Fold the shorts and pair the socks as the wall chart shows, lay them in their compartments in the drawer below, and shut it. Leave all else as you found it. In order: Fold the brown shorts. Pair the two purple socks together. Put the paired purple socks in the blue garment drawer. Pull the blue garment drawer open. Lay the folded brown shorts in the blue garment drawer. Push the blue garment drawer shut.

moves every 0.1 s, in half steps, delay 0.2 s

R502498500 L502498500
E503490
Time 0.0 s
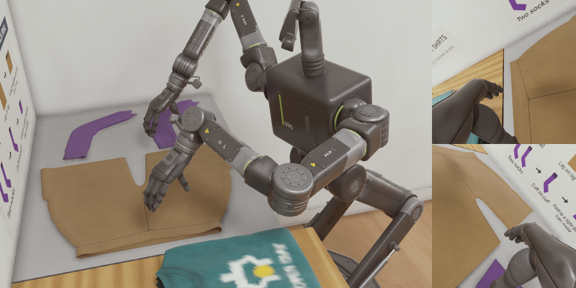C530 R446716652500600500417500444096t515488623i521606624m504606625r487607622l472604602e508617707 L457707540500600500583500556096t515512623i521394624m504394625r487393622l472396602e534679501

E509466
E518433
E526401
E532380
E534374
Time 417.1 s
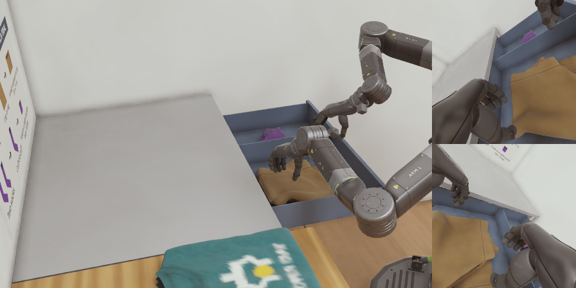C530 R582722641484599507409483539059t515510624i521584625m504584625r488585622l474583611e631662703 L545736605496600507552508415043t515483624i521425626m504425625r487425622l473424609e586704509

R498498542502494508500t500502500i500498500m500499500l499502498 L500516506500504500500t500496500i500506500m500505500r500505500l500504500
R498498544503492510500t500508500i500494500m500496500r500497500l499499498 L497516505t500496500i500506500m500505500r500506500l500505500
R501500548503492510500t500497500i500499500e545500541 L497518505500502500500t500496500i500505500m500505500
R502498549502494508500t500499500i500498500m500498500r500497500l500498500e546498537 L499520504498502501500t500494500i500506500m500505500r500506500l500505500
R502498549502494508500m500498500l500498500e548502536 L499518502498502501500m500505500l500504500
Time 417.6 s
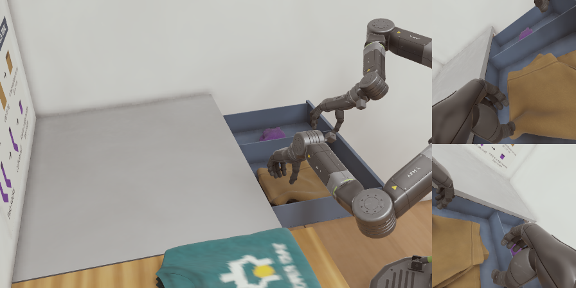C530 R581722652477597508409476533046t515518624i521578625m504581625r488581622l472583609e641663713 L544741607496600507550508414028t515476624i521434626m504432625r487434622l473432609e587706510

R504498549503494510500t500501500i500498500m500497500r500497500l500497500e552506537 L497518503500502500500t500495500i500506500m500505500r500505500l500505500e497500503
R508498550503494510500t500503500m500499500e556508536 L496520501500502500500t500496500m500505500l500504500e499500502
R510496549503492510500t501512498i500494499m500497499r500497500l500497500e562506536 L496516501500504500500t500495500i500504500m500506500r500504500l500504500
R512500549503492510500t500501500i500499500m500499500 L499520498t500495500m500504500
R513500546503492510500t501509499i500494500m500496500r500496500l500496500 L499520496t500495500
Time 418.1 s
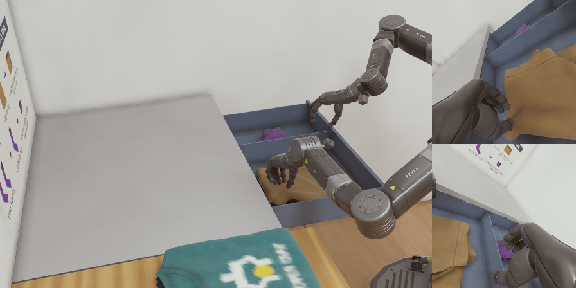C530 R581722665469595508409468527043t515520624i521576625m504578625r488577622l472579609e655664723 L543747607497600506547507412013t515469624i521441626m504440626r487440622l473438609e586707511

R516504548503492512500t499498501i500500501m500499501 L500522492t500493498i500504498m500502499
R519506551502492516500t500501500i500496500m500495500r500496500l500496500 L502524487t501489496i500507497m500503498
R523508552502492516500t500501500m500499500 L503524480t499500500i500499500m500499500
R528508546502492516500t501511498i500493499m500497499r500496500l500496500e582518518 L503520480m500499501
R532508539502490516500t500502500i500497500m500496500 L503518480
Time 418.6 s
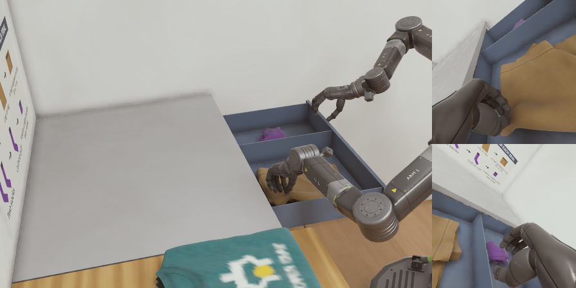C530 R585723679458590508412457519034t515523624i521571625m504573625r488572622l472574609e675669730 L543753605497600506547507412000t516459622i521446624m504444624r487442622l473440609e588709510

R534510530502492516500t500505499i500497499m500497499r500496500l501496500 L502516485t500502501
R536510525502494514500t501517495i500490498m500493499 L501516487
R536510523502494514500t499500501i500497500m500497500r500496500l500496500 L501516489
R535510521502494514500t499496502m500497501 L501512489
R533512520502494514500t499493503i500501502m500497501r500496500l500496500 L502508491
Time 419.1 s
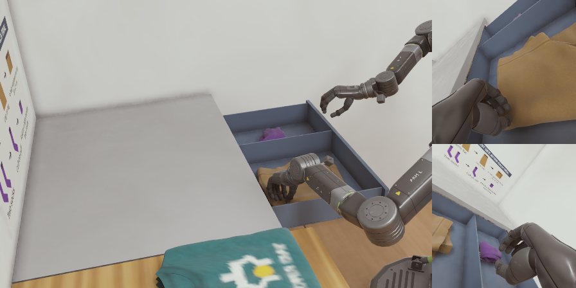C530 R594726687445583507418445512011t516538621i521562624m504567624r488567622l473569609e696674732 L543758601497600506547507412006t515464624i521442625m504443626r487442622l473440609e591710507

R532514518502494514500m500496500 L502504493
R534516517502494516500t501507498i500497499m500499499r500496500l500496500 L503500495
R541520511501494516500t500501500i500497500m500498500l500498500 L501490496
R545522504500494515500t500503499i500497499m500499500r500496500l500496500 L501482496m500500499
R541522497500494515500t501515495i500491497m500495499 L501474498
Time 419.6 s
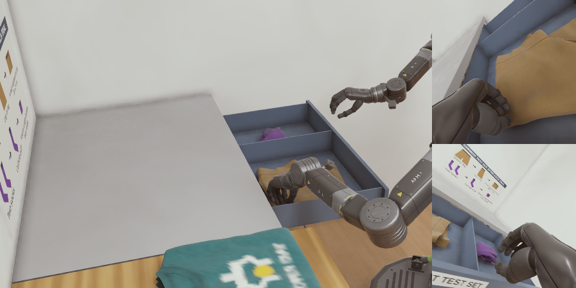C530 R602730692434575505425434506014t516534623i521561625m504564625r488562622l472563609e710677730 L543759600497600506547507412006t515463624i521442625m504443626r487442622l473440609e591710506

R535522490502494516500t500501501i500497500m500497500r500497500 L501468498t500502500i500499500m500498500r500498500l500499500
R525522487501494512500t500498502m500496501 L501466498500498500500
R516520483500496508500t499495503i500501502m500497501l500499500 L503464497501494502500t500503500i500497500m500497500r500497500l500497500
R512518484500498506500t500504499i500498500m500499500 L507462496501492502500
R512518484500498506500t501515495i499492497m500496498r500499500l500498500 L507458496502492501500t500503500i500497500m500497500r500498500l500497500
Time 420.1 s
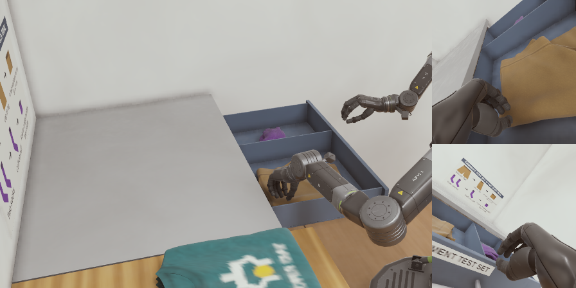C530 R610736689426567502433426502007t515536624i521558625m504559625r488558622l472560609e712678729 L543751599496600506549507413010t515466624i521441625m504441625r487440622l473438609e591707504

R514518484500498506500t500501500i500499500m500499500 L509454495502494501500t500503500i500497500m500497500r500497500l499497500
R512516484500498506500t500503499i500498499m500498499r500498500 L509452495502494501500
R512516484502498506500t500494502i500503501m500502501 L511452495502492499500t500503500i500497500m500497500r500497500l500497500
R510516485502498506500t501502500i500498500m500499500l500499500 L513454494502492499500
R510514485500498506500t500496502i500501501 L512456492501492502500t500504500i500496500m500496500r500496500l500496500
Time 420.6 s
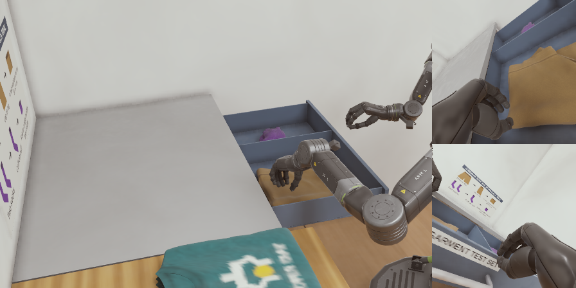C530 R613741685422562501438422501000t515542623i521555624m504556624r488556622l472559609e708682730 L546740598495600508555510417018t515469624i521437625m504437625r487436622l472434609e590704502

R509512487499498504500t500503499i500498499 L512458492501492502500i500498500r500498500l500498500
R506512486499498504500t501511496i500494498m500497499e494516500 L514460492502492501500t500505500i500496500m500495500r500495500l500496500
R504510486501498504500t500498501i500501501m500500501e493518498 L516460491502490501500t500502500i500498500m500498500r500498500l500498500
R504512484i500502501m500500501e489516499 L520462488502490499500t500505500i500495500m500495500r500495500l500495500
R501510483501498502500 L520462488502490499500t500502500i500497500m500498500r500498500l500497500
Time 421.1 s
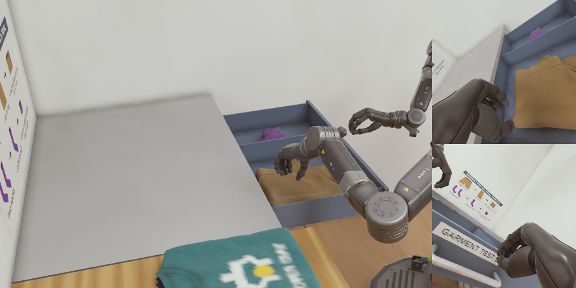C530 R615744681419559500441419500000t515543623i521554625m504554624r488556622l472558609e704686730 L549729596492599509561512422028t515475624i521432625m504431625r487431622l473429609e591700499

R499508484499500504500 L521462488501490502500t500506500i500494500m500494500r500494500l500494500
R498510484499500504500 L523464487501490502500t500502500i500498500m500498500r500498500l500498500
R496508485 L525464487502490501500t501507500i500494500m500494500r500494499l500494500
R496506485501498502500 L523466487502490501500
R499504490 L516478489r500496500
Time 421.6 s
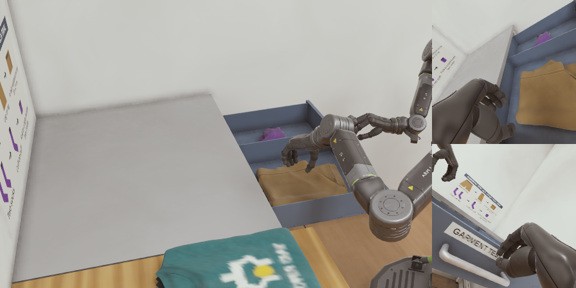C530 R614747678418557499443418500002t515538625i521556625m504555625r488556622l472558609e701690729 L554720593491599509567513427038t514479624i521427625m504426625r487426622l473424609e591697497

hold
R499498498
hold
hold
hold
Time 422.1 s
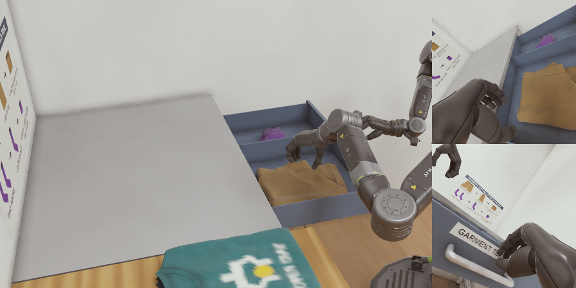C530 R614748676417556498444417499002t515538625i521556625m504555625r488556622l472558609e698692729 L556717592490599510570514430047t515484624i521422625m504422625r487421622l473420609e592695495

hold
hold
R499498498
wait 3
R491498496501500502500
R479498493
R473498493501500502500
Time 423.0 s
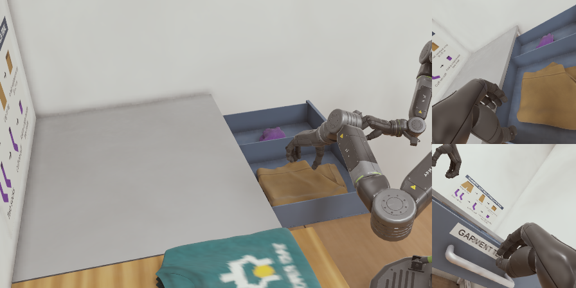C530 R614748676417556499444417499002t515538625i521556625m504555625r488556622l472558609e698692729 L556717592490599510570514430047t515484624i521422625m504422625r487421622l473420609e592695495

R471498494
R476500495501500502500
R477498494
R477498494
R475500493501500502500
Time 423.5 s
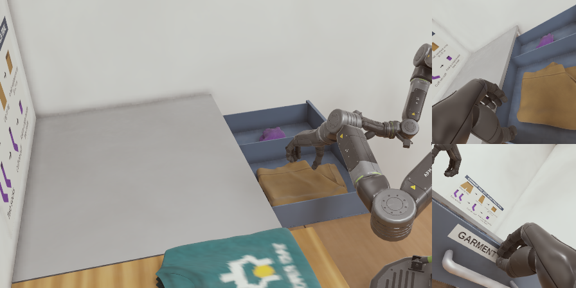C530 R607748674416554499446416499001t515538625i521554625m504555625r488556622l472558609e693695729 L556717592490599510570514430047t515484624i521422625m504422625r487421622l473420609e592695495

R471500492i501504502
R466500491499500502500i501505502
R459500489e460512493
R457500487501500502500i501506502e456512492
R452498487501500502500i500506502 L499498498e499492498
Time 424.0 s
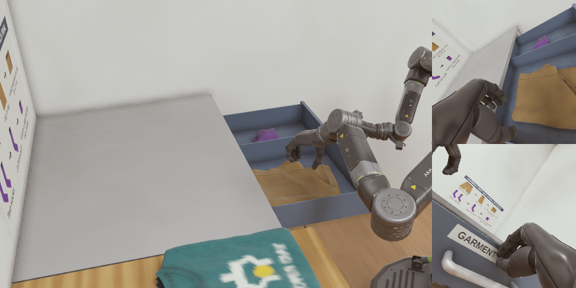C530 R598748672415553498447415499001t515538625i521553625m504555625r488556622l472558609e686698727 L557717592490599510570514430047t515484624i521422625m504422625r487421622l473420609e592695495

R448498486501500504500i500506502
R444498485i500507502
R442498485499500504500
R440498486499500504500i501507502
R440498486499502504500i501508502
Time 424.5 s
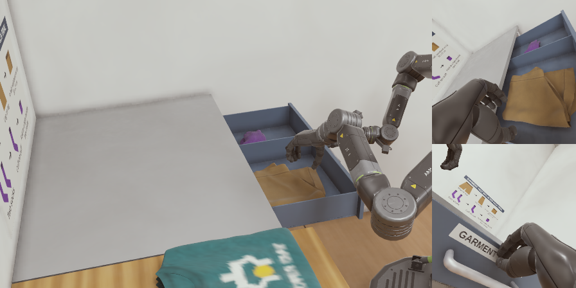C530 R584748669414551498449414499001t515538625i521553625m504555625r488556622l472558609e675702724 L556717592490599510570514430047t515484624i521422625m504422625r487421622l473420609e592694495

R442498485e450512479
R442498485501500504500e450508479
R442498485501500504500
R440498486499500504500
R442498485
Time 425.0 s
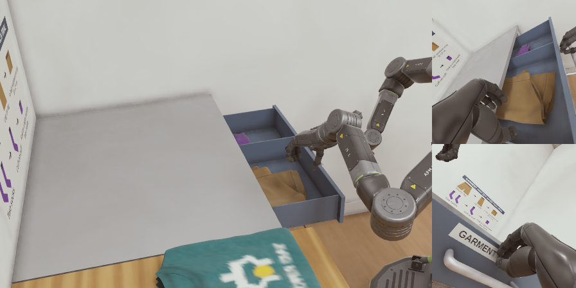C530 R568748665412548499452412499002t515538625i521555625m504555625r488556622l472558609e663705719 L556717592490599510570514430047t515484624i521422625m504422625r487421622l473420609e592695495

R442498485501500504500
R442498485e456508471
R442498485499500502500e456504469
R444498485e460504468
R444498485e462506467
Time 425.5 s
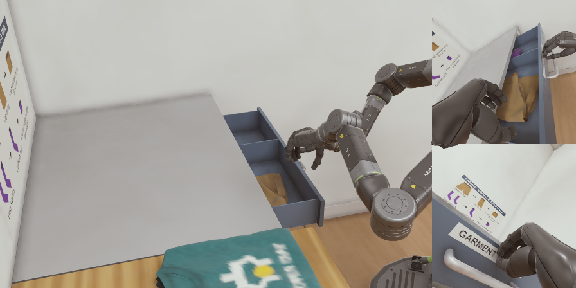C530 R552749662411546498454411499003t515538625i521556626m504555625r488556622l472558609e652707712 L556717592490599510570514430047t515484624i521422625m504422625r487421622l473420609e592695495

R446496486e462506469
R448496486e464504469
R449496488i500505501e465504466
R451496487e467504466
R453498488i500505501e469504465
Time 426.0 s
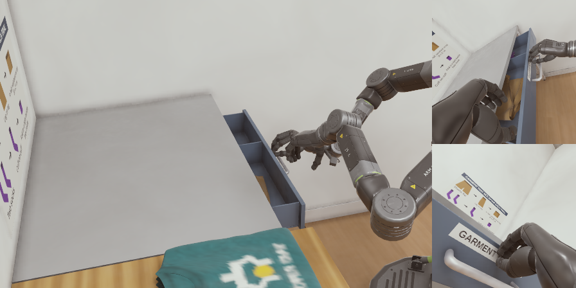C530 R538748658411545498455411500003t515538625i521556626m504555625r488556622l472558609e642708704 L556717592490599510570514430047t515484624i521422625m504422625r487421622l473420609e592694495

R455498490e470504467
R458498491e472502468
R462498492i500504502
R467496493
R471496492
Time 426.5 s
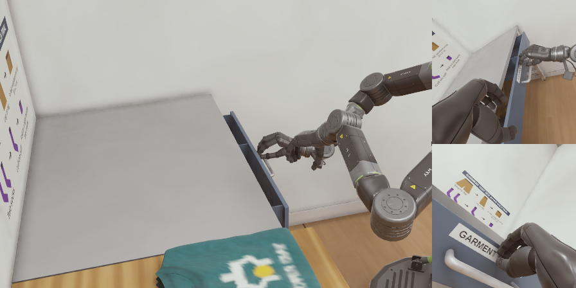C530 R526749655411545498455411499003t515538625i521557626m504555625r488556622l472558609e635709695 L556717591490599510570514430047t515484624i521422625m504422625r487421622l473420609e592695495

R473496493i500503501
R478498496i501503501
R482498497
R484498496
R487498498i500503500
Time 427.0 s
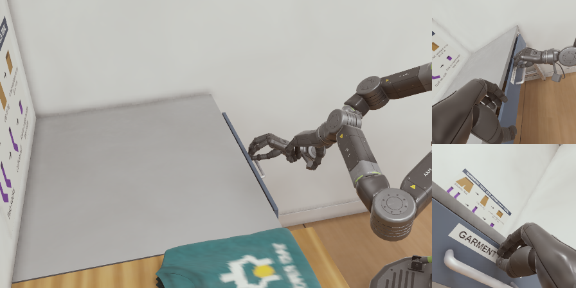C530 R519748654411545498455411499002t515538625i521556626m504555625r488556622l472558609e631710689 L556717591490599510570514430047t515484624i521422625m504422625r487421622l473420609e592694495

R491498498
hold
R500498500
hold
Ri500503501
R500498500
R498498499i500502501
R496500499
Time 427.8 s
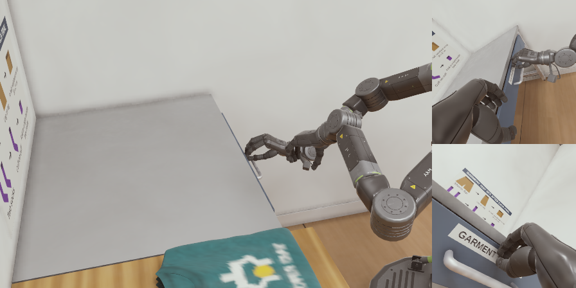C530 R516748653411545498455411500002t515538625i521556625m504555625r488556622l472558609e630710687 L556717591490599510570514430047t515484624i521422625m504422625r487421622l473420609e592694495

R493500498
R493500498i501503501
R493500498
R493498498
R493498498
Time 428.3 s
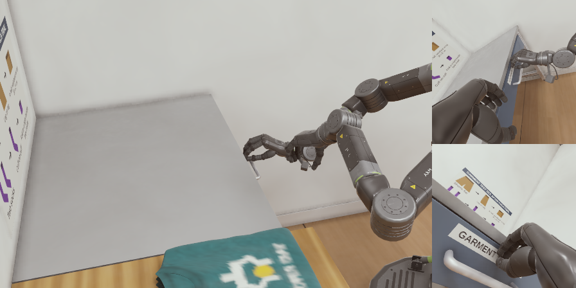C530 R514748653411545498455411500002t515538625i521556625m504555625r488556622l472558609e629710685 L556717591490599510570514430047t515484624i521422625m504422625r487421622l473420609e592694495

R493498498
R493498498
R493500498
R493500498
R493498498
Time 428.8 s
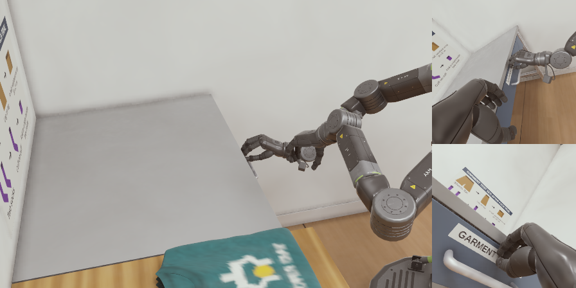C530 R512748653411545498455411499002t515538625i521555625m504555625r488556622l472558609e627710683 L556717591490599510570514430047t515484624i521422625m504422625r487421622l473420609e592694495

R493498498i500503501
R491500496
R489502497
R502500501i500508503
R504502501i500510504
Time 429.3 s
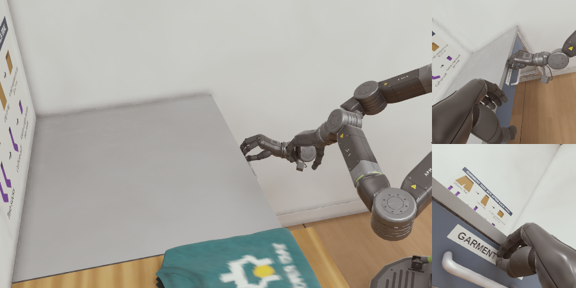C530 R511748652411545498455411500000t515538625i521550623m504554625r488556622l472558609e626710681 L557717592490599510570514430047t515484624i521422625m504422625r487421622l473420609e592695495

Ri500509503
Ri501509503
Ri501510503
hold
R500500500i501512503m500501500r500501500l500501500 Lt500501500i500499500m500499500r500499500l500499500
R506500500i501512503
R511498503t500498500i501514503m500502500r500502500l500502500 Lt500502500i500498500m500498500r500498500l500498500
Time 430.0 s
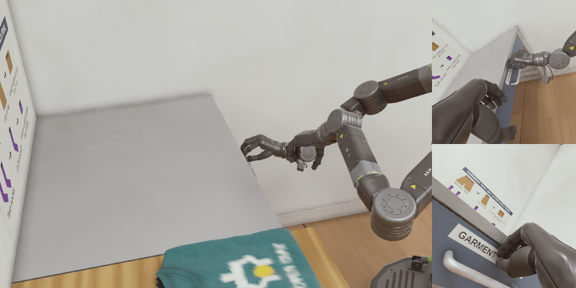C530 R512748652411545498455411500001t515538625i521553625m504555625r488556622l472558609e627710682 L556717592490599510570514430047t515484624i521422625m504422625r487421622l473420609e592695495

R516496504502502499500i501512502
R522494504i501510501m500502500l500502500 Lt500503500i500497500m500497500r500497500l500497500
R524496506t500498500i500505500r500501500
R525498507t500498500i499496498m500502500r500502500l500502500 Lt500503500i500497500m500497500r500497500l500497500
R527498509i499493498m500502500r500502500
